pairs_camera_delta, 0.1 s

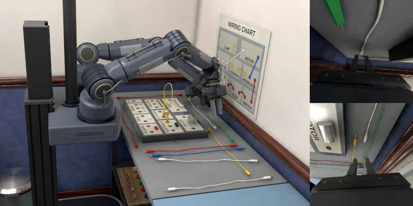R 291 44 1684, 15 99 1, 86 -14 48, 24. L 199 -40 2067, -25 28 93, -96 4 -27, 19. Base. Camera 750, 6 -93 -37

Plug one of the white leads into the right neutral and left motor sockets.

R: position x=+0 y=+0 z=+0 | L: position x=-2 y=+10 z=+8 rotation rx=+0.0 ry=+0.1 rz=+0.0 | base forward=+0 left=+0 turn_left=+0.0
